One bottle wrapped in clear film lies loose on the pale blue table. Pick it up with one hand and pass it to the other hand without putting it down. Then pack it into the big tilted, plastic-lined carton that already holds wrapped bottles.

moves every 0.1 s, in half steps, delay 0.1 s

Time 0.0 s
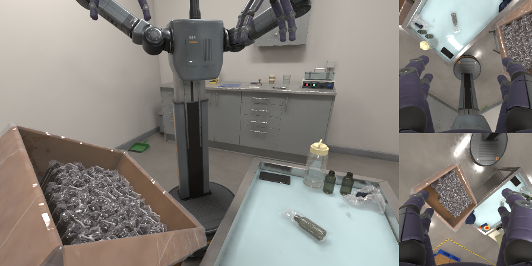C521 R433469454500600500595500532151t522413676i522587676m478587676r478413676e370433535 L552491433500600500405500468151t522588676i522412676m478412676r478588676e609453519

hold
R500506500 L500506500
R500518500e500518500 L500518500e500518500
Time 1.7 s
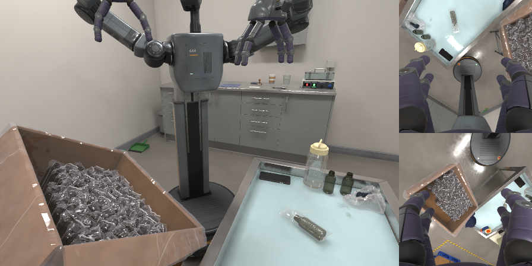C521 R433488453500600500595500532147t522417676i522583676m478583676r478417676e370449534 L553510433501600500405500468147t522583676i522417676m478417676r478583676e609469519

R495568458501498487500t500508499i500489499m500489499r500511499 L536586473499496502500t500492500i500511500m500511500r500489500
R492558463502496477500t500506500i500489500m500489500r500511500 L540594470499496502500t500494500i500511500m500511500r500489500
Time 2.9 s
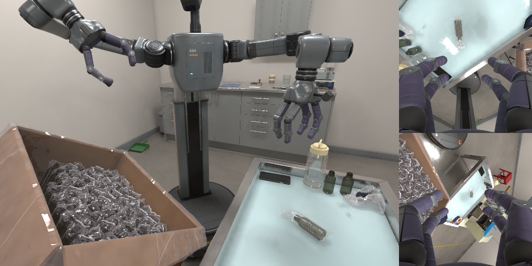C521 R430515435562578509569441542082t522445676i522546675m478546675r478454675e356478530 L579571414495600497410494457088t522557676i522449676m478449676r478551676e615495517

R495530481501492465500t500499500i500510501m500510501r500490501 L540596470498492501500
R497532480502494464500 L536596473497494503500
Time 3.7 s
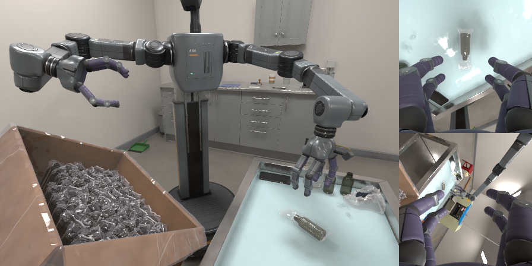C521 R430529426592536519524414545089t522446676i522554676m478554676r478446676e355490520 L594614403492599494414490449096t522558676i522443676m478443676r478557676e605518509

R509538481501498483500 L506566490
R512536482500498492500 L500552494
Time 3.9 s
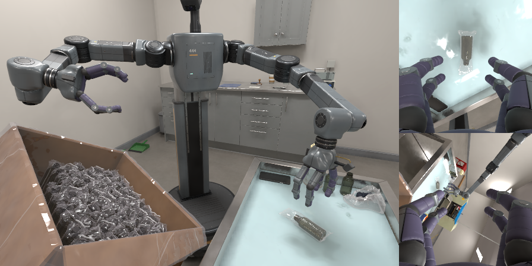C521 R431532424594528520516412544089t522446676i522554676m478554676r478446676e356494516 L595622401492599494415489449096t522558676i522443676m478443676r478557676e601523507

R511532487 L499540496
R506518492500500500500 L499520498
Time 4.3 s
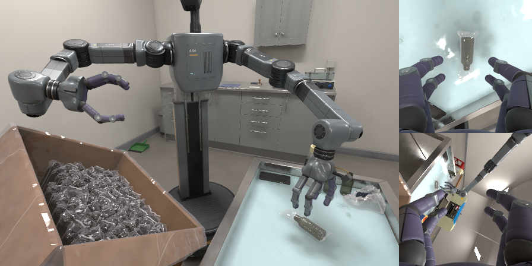C521 R433538421594525522514411544089t522446676i522554676m478554676r478446676e357498511 L595629401492599493415489449096t522558676i522443676m478443676r478557676e595528505

R501498502
hold
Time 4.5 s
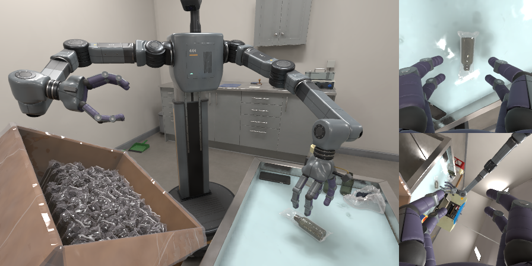C521 R433538422594525521514411544089t522446676i522554676m478554676r478446676e357498511 L595629401492599493415489449096t522558676i522443676m478443676r478557676e595528505

hold
L491510507502500499500t500495500i500505500m500505500r500495500
L480520516503500497500
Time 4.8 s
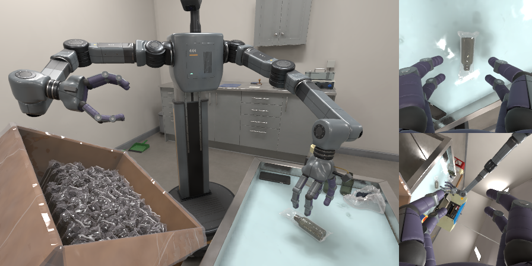C521 R433538421594526521514411544089t522446676i522554676m478554676r478446676e357498511 L595629401492599493415489449096t522558676i522443676m478443676r478557676e595528505

L473532522504502493500i500505500m500505500r500495500
L473540524506502490500t500497500i500505500m500505500r500495500
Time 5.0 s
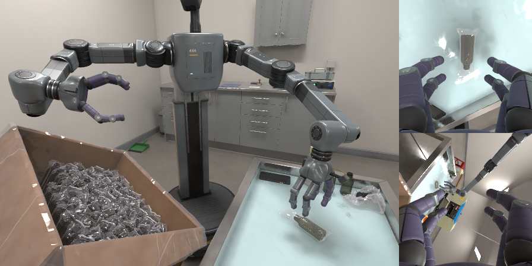C521 R433538421594526521514411544089t522446676i522554676m478554676r478446676e357498511 L593632402493600494415491449089t522554676i522446676m478446676r478554676e595529505

L476546519t500496500i500505500m500505500r500495500
L481546514503500497500i500505500m500505500r500495500
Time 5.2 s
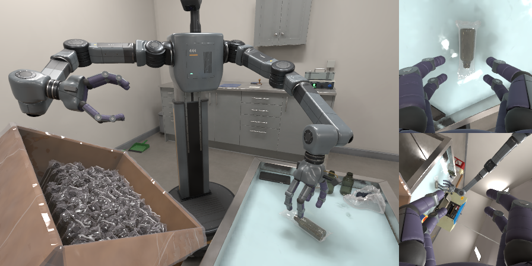C521 R433538422594526521514411544089t522446676i522554676m478554676r478446676e357498511 L590636405496600496414495449086t522553676i522448676m478448676r478552676e595529505

L490544509t500496500i500505500m500505500r500495500
L493540504t500495500i500505500m500505500r500495500
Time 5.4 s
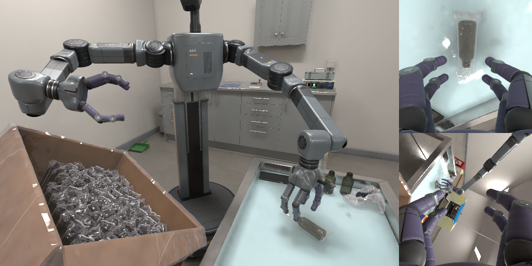C521 R433538421594526521514411544089t522446676i522554676m478554676r478446676e357498511 L588641406498600497414497449080t522550676i522451676m478451676r478549676e592532505

L497534503t500495500i500505500m500505500r500495500
L497528503t500495500i500505500m500505500r500495500
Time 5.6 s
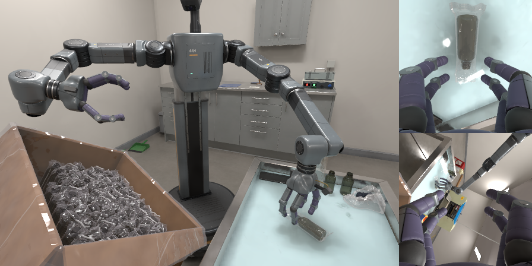C521 R433538421594526521514411544089t522446676i522554676m478554676r478446676e357498511 L587646407498600498414497449075t522548676i522454676m478454676r478546676e589535504

L498522501t500495500i500505500m500505500r500495500
L499516498t500495500i500505500m500505500r500495500
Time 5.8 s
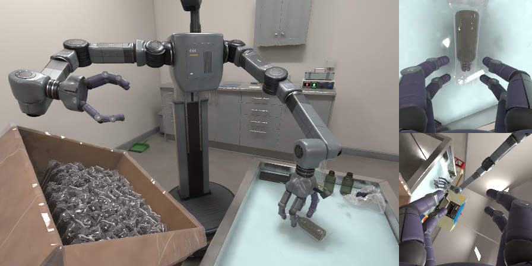C521 R433538422594526521514411544089t522446676i522554676m478554676r478446676e357498511 L587649407498600498414497449069t522545676i522457676m478457676r478543676e587537504

L500510500t500494500i500505500m500505500r500495500
L500504500t500494500i500505500m500505500r500495500
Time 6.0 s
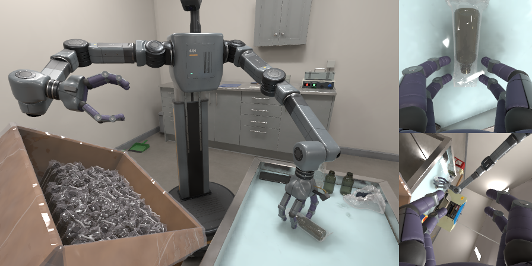C521 R433538422594526521514411544089t522446676i522554676m478554676r478446676e357498511 L587651407498600498414497449063t522541676i522459676m478459676r478541676e585538504

Lt500494500i500505500m500505500r500495500
Lt500494500i500505500m500505500r500495500
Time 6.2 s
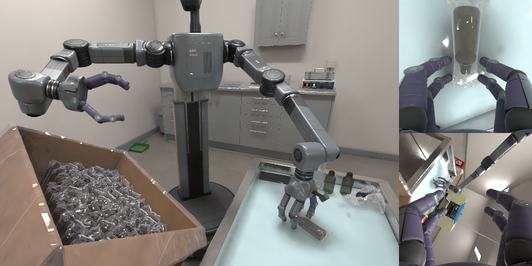C521 R433538421594526521514411544089t522446676i522554676m478554676r478446676e357498511 L587651407498600498414497449056t522538676i522462676m478462676r478538676e584538504

Lt500494500i500505500m500505500r500495500
Lt500494500i500505500m500505500r500495500
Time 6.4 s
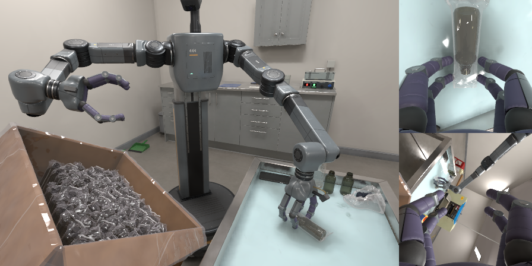C521 R433538422594526521514411544089t522446676i522554676m478554676r478446676e357498511 L587651407498600498414497449050t522534676i522465676m478465676r478535676e584538504

Lt500494500i500505500m500505500r500495500
Lt500494500i500505500m500505500r500495500
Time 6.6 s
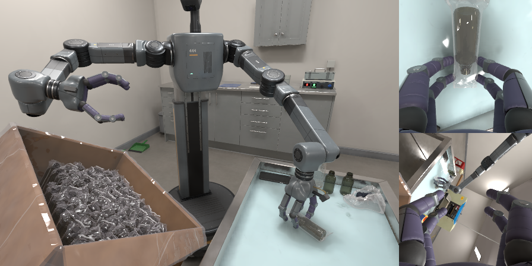C521 R433538422594526521514411544089t522446676i522554676m478554676r478446676e357498511 L587651407498600498414497449043t522530676i522468676m478467676r478533676e584538504

Lt500493500i500505500m500506500r500494500
Lt500493500i500506500m500506500r500494500
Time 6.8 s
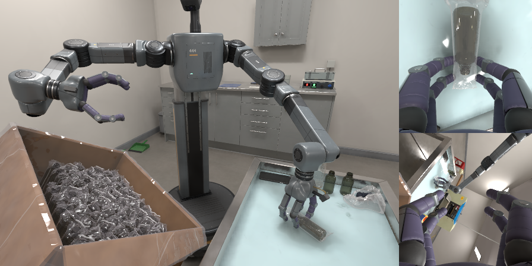C521 R433538422594526521514411544089t522446676i522554676m478554676r478446676e357498511 L587651407498600498414497449039t522527677i522470676m478468676r478532676e584538504

Lt500493499i500506500m500507499r500493499
Lt500495499m500503499r500492499
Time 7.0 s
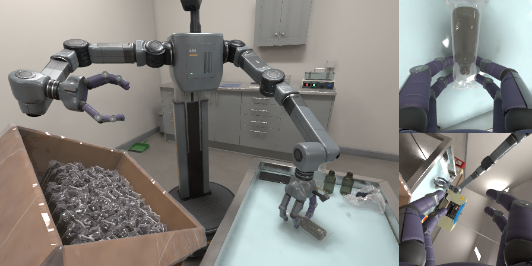C521 R433538422594526521514411544089t522446676i522554676m478554676r478446676e357498511 L587651407498600498414497449035t522525677i522471677m478468677r478531677e584538504

Li500503499m500504499r500496499
Lt500492497i500509497m500511497r500490497
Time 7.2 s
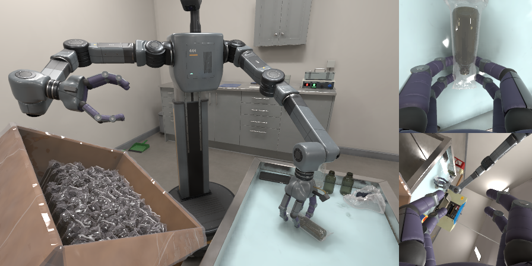C521 R433538422594526521514411544089t522446676i522554676m478554676r478446676e357498511 L587651407498600498414497449033t522524677i522471677m478468677r478531677e584538504

Lt500488496i500515495m500518495r500485495
Lt500486495i500519494m500521494r500481494
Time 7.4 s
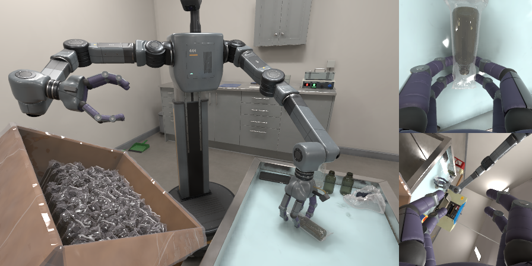C521 R433538422594526521514411544089t522446676i522554676m478554676r478446676e357498511 L587651407498600497414497449033t522523677i522471677m478468677r478530677e584538504

hold
hold
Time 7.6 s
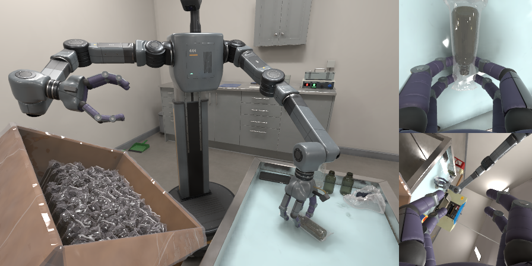C521 R433538422594526521514411544089t522446676i522554676m478554676r478446676e357498511 L587651407498600497414497449028t522521676i522474676m478472676r478527676e584538504

hold
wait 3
L500496500
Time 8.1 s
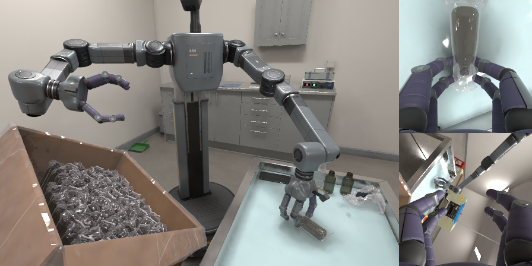C521 R433538422594526521514411544089t522446676i522554676m478554676r478446676e357498511 L587651407498600497414497449027t522521676i522474676m478473676r478525675e584538504

L498476501
L496450499
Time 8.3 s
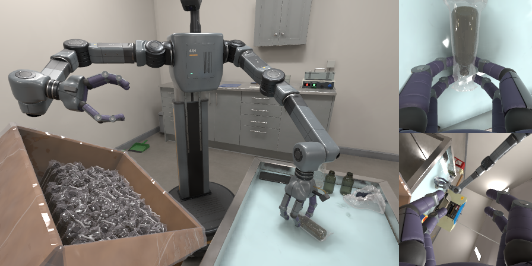C521 R433538421594526521514411544089t522446676i522554676m478554676r478446676e357498511 L587650407498600498414497449027t522521676i522474676m478473676r478525675e584538504

L490426501497502503500
L478412504494502508500e576440520
